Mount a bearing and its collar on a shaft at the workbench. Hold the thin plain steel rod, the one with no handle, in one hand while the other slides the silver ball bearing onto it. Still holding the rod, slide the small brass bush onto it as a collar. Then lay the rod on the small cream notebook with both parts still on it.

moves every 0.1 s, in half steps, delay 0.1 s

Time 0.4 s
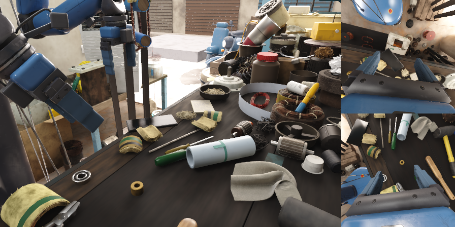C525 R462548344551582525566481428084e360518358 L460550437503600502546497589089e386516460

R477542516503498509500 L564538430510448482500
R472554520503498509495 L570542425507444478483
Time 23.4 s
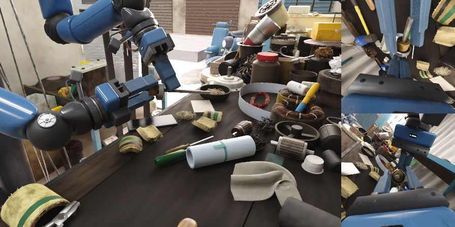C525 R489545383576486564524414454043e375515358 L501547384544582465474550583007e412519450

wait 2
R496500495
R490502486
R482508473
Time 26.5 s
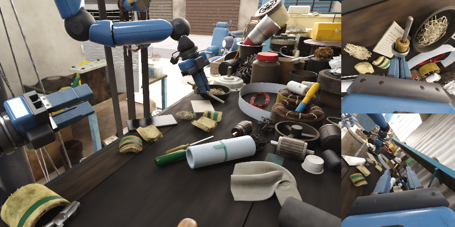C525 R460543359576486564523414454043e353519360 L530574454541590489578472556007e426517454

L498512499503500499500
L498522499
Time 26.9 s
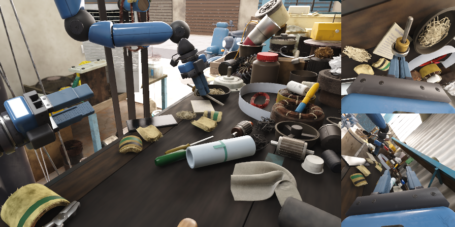C525 R460543359576486564524414454043e353519360 L530577454541590490578471556007e426517454

L500524500
L500518500
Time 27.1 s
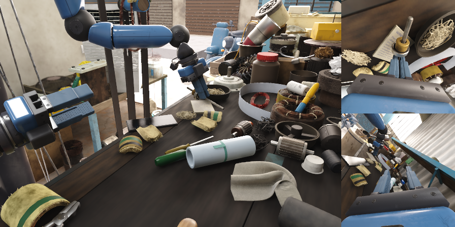C525 R460543359576486564524414454043e353519360 L529581454541590490577471557007e426517454

L500512500
L500508500
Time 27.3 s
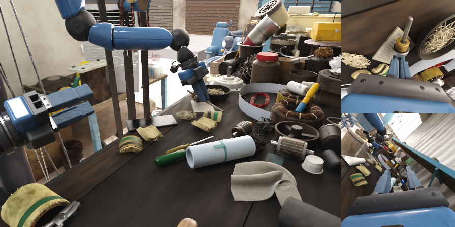C525 R460543359576486564524414454043e353519360 L530583454541591490577471557007e427517454

hold
hold
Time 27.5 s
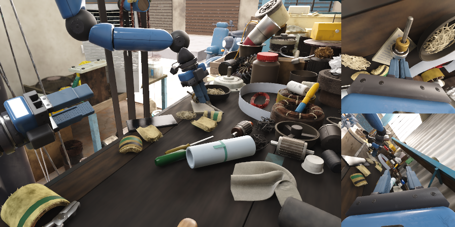C525 R460543359576486564524414454043e353519360 L530584454541590490577471557007e427517454

L499500502
hold
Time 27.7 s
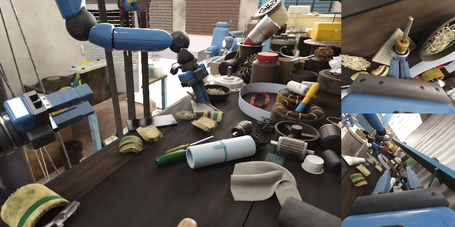C525 R460543359576486564524414454043e353519360 L530584454541590490577471557007e427517454

hold
hold
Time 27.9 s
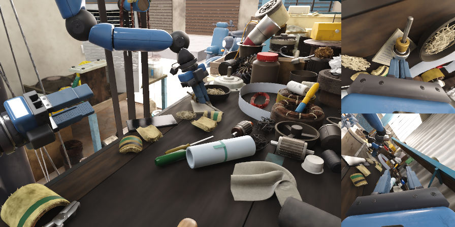C525 R460543359576486564524414454043e353519360 L530585454541590490577471557007e427517454

L498500499500500500515
hold
hold
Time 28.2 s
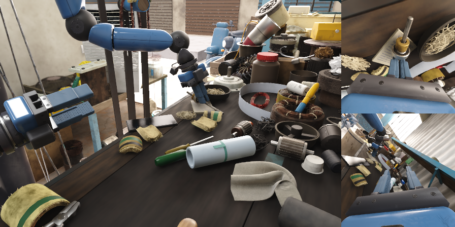C525 R460543359576486564524414454043e353519360 L529585454541591490577471557007e427517454

L500498500
hold
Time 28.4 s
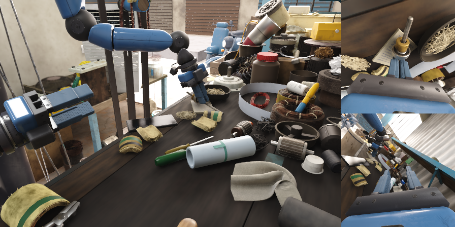C525 R460543359576486564523414454043e353519360 L529585454541591490577471557007e427517454

hold
hold
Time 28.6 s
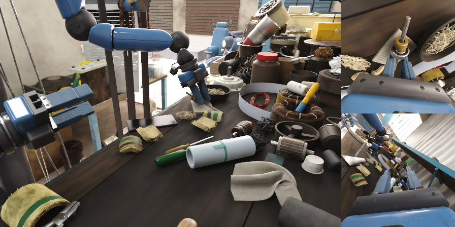C525 R460543359576486564523414454043e353519360 L529585454541590490577471557022e427517454

L498494499
L498486496
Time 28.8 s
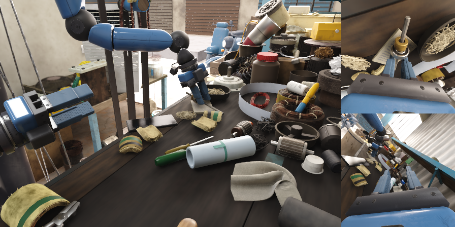C525 R460543359576486564523414454043e353519360 L529584454541590490577471557022e427517454

L494470491
L491454489500500500513
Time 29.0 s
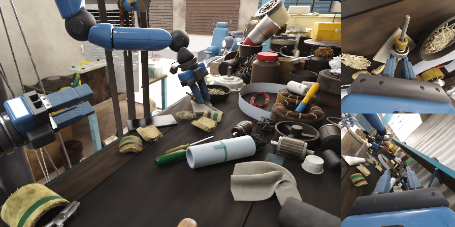C525 R460543359576486564524414454043e353519360 L529583453541591490577471557022e426517454

L479438488
L471426490500500500526
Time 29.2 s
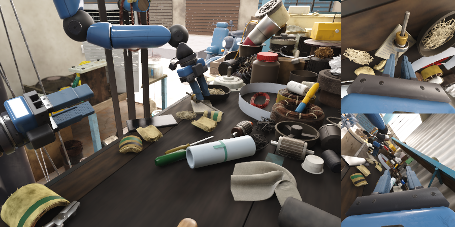C525 R460543359576486564524414454043e353519360 L528578452541591490577471557022e424517454

L461424493
L461430497500500500538
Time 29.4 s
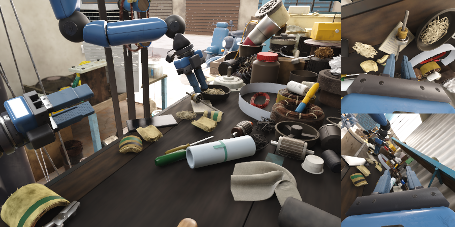C525 R460543359576486564523414454043e353519360 L525570451541590490577471557023e421518454

L470448499
L478468500
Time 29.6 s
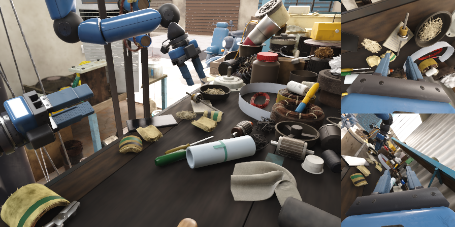C525 R460543359576486564523414454043e353519360 L520562451542590490577471557052e417518453

L490486500
hold
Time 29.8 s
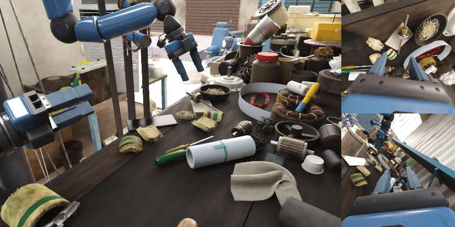C525 R460543359576486564523414454043e353519360 L518558451542590490577471557061e415518453

hold
hold
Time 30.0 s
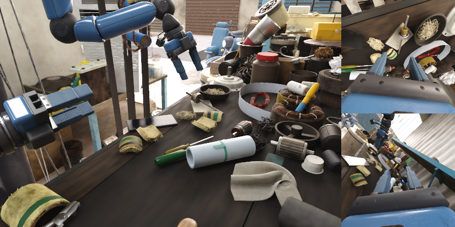C525 R460543359576486564523414454043e353519360 L518558451541590490577471557061e415518453

L500498500
hold
hold
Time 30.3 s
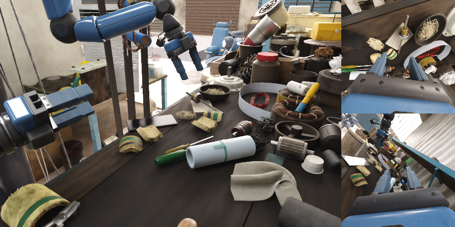C525 R460543359576486564523414454043e353519360 L518558451541591490577471557061e415518453

hold
hold
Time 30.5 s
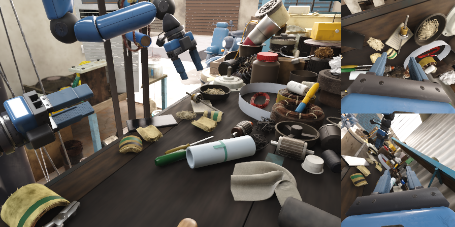C525 R460543359576486564523414454043e353519360 L518558451541591490577471557061e415518453

hold
hold
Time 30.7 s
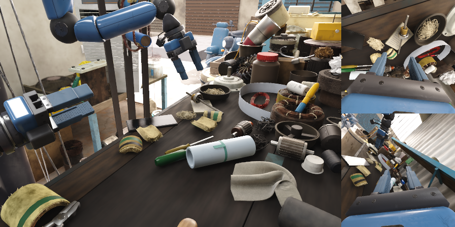C525 R460543359576486564524414454043e353519360 L518558451541591490577471557061e415518453

hold
hold
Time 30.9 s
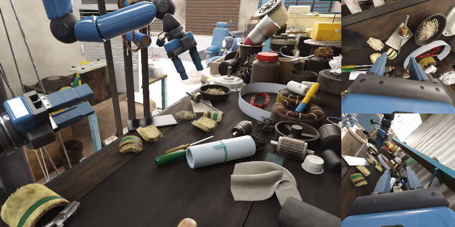C525 R460543359576486564524414454043e353519360 L518558451541591490577471557061e415518453

hold
hold
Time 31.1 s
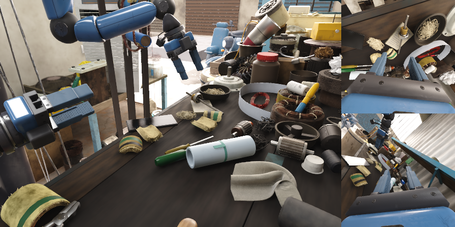C525 R460543359576486564523414454043e353519360 L518558451541590490577471557061e415518453

done
